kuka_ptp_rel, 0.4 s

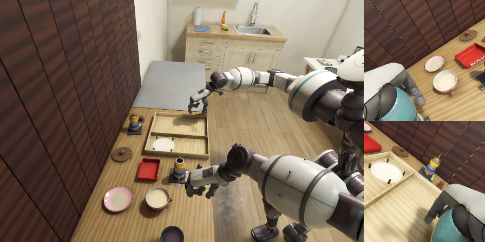R joints -27 60 56 123 61 -61 22, 470 -625 111, 1 0 -100, 98 -21 1, 41, tips 22 16 153, 21 100 155, 9 54 93. L joints 140 35 -117 116 63 -54 74, 707 10 201, 0 0 -100, -94 34 0, 27, tips 21 -25 153, 22 -91 155, 9 -54 92. Torso joints 427. Camera 936 414 900, -26 -75 -61, -95 30 4

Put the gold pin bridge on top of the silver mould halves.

R: PTP_REL {A1 -2.54, A2 -5.01, A3 4.07, A4 -7.07, A5 7.69, A6 2.99, A7 -15.75}
R: GRIP(41.5)
L: GRIP(27.2)
